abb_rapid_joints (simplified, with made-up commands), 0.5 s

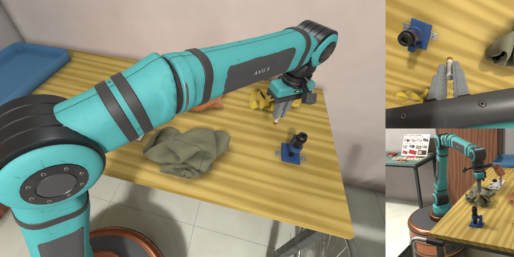R joints 51 14 81 0 85 -74, 524 -577 196, 0 0 -100, -39 92 0, 11. Base. Camera 39 -353 653, 66 6 -75, 10 -100 1
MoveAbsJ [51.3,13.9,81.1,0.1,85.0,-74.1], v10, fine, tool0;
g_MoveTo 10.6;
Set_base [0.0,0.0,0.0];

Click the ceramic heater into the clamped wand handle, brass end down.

MoveAbsJ [56.1,20.9,73.0,-0.2,85.9,-78.9], v200, fine, tool0;
g_MoveTo 0.0;
Set_base [0.0,-0.1,0.0];
